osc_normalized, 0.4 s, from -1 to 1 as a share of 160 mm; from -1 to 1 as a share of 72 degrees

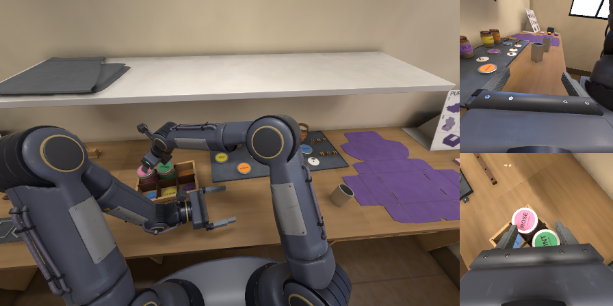R 516 234 132, 31 51 -80, 84 -53 -1, 79. L 318 -35 104, 15 -98 -14, -99 -16 0, 110. Base. Head -8 46. Camera 52 -9 635, 68 -9 -73, -13 -99 0

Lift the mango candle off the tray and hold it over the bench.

[0.146, -0.588, -0.010, -0.022, 0.049, -0.080, -0.44, 0.001, -0.003, 0.000, 0.000, 0.000, 0.000, -1.00, 0.000, 0.000, 0.000, 0.000, 0.000]
